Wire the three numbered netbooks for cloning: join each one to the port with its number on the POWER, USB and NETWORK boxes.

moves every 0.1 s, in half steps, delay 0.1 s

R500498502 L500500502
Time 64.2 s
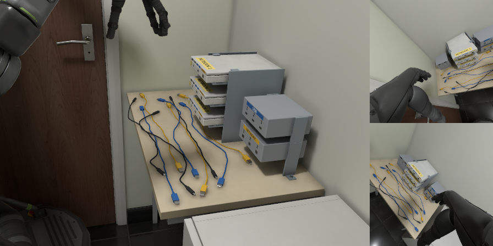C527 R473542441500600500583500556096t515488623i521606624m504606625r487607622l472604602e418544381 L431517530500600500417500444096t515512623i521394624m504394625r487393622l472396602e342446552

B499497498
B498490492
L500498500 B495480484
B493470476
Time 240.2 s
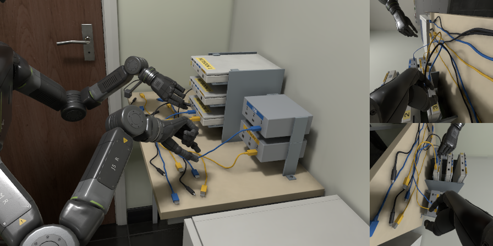C527 R511617435578562491517493598012t515527625i515566625m506543574r490540566l479539559e448617348 L501624526579559518472509595006t515468624i516438626m507456575r490459566l478461560e394639544

L446506504494476504500
L449508507491470505500
L456510512491466505500
L459512516490464504500
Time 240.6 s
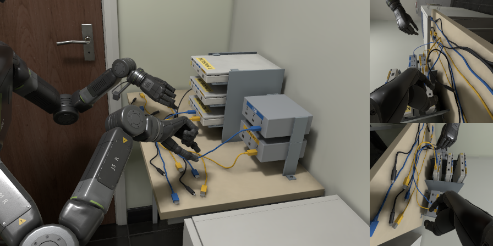C527 R511617435578562491517493598012t515527625i515566625m506543574r490540566l479539559e448617348 L491626528574561529455513588006t515468624i516438626m507456575r490459566l478461560e385644543

L462514519490462503500e472532469
L464522520490462503500e474532463
L468530519492466503500e474530463
L473536517493470506500
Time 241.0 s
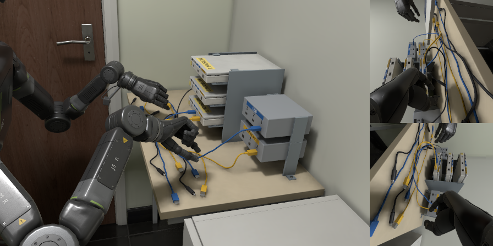C527 R511617435578562491517493598012t515527625i515566625m506543574r490540566l479539559e449617348 L484630532563565542434517573006t515468624i516438626m507456575r490459566l478461560e379650537

L483538510494478504500
L491536505497486501500
L495526502
L497514501
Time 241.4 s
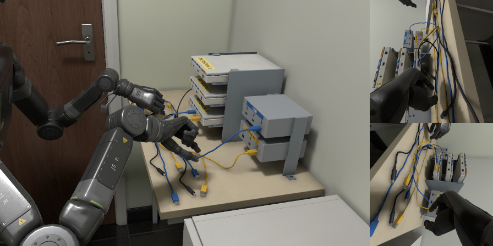C527 R511617435578562491517493598012t515527625i515566625m506543574r490540566l479539559e449617348 L481638534556568548424518563006t515468624i516438626m507456575r490459566l478461560e375654532

hold
L498500499
hold
hold
hold
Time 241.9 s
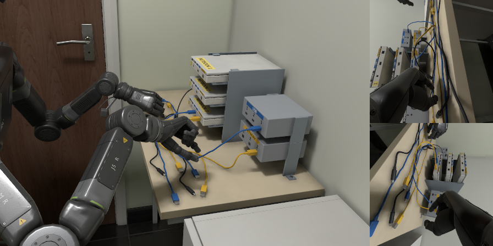C527 R511617435578562491517493598012t515527625i515566625m506543574r490540566l479539559e449617348 L480639534556568548424518563006t515468624i516438626m507456575r490459566l478461560e375654532

L500490500497500501500t500504500i499497500
L500482500495496502500
L504472500487488505500
L509466499477480508500i500499500
L513464499470474509500
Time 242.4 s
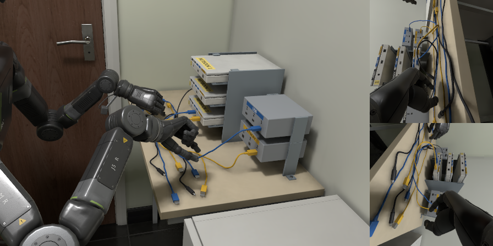C527 R511617436578562491517493598012t515527625i515566625m506543574r490540566l479539559e449617348 L481636534552572546421519558011t515472624i515435626m507456575r490459566l478461560e381653531

L517470496466470510500
L517474496465470512500e560478486
L519478497465470512500e555472499
L519480497467470512500e549468513
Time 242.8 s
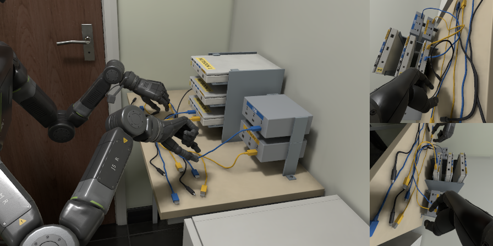C527 R511617435578562491517493598012t515527625i515566625m506543574r490540566l479539559e448617348 L484631533537585537410524536011t515472624i515435626m507456575r490459566l478461560e393649528

L521484496465470512500e548470509
L523484496466470510500e542468513
L524488495465470512500e541470506
L524492495465470512500e535468510
